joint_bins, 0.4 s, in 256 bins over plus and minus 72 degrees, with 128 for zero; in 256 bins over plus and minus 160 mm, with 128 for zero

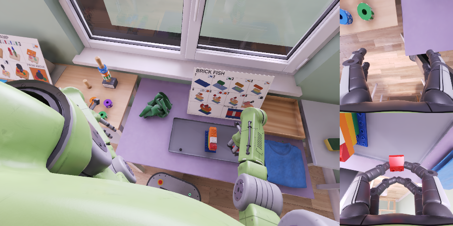R joints 0 -22 72 31 31 -119 100, 398 -235 92, -26 -16 -95, 52 -86 0, 25, tips 18 -19 146, 18 22 146, -18 6 141, -18 -5 141. L joints 58 -49 78 75 48 -131 79, 234 445 197, 0 0 -100, 0 -100 0, 126, tips 18 74 147, 18 -74 147, -18 -74 147, -18 74 147. Torso joints 824. Base. Camera 91 23 891, 43 16 -89, 35 -94 0

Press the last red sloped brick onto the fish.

110 113 132 149 116 131 75 21 128 126 129 128 132 130 128 131 130 128 124 130 128 128 128 128 128 128 128 255 128 128 128 128 128 128 128 128 128 128 128 128 128 128 128 128
